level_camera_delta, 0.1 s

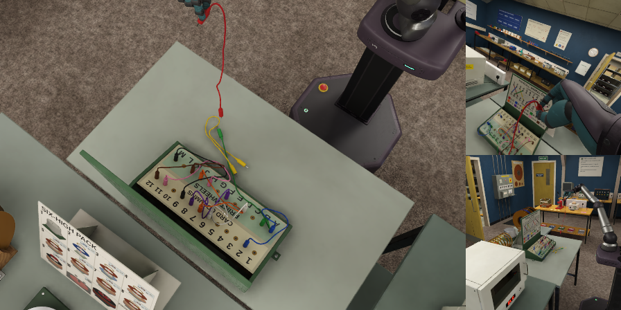R -63 723 547, 16 86 -49, -35 -41 -84, 0, tips 15 36 124, 16 58 126, 6 45 63, -10 43 56, -22 41 51. Base. Camera 2192, -1 95 32, 100 1 0

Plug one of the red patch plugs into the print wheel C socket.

R500500500500500500499t502516494i503484494m500500500r500500501l500500500 B500500500
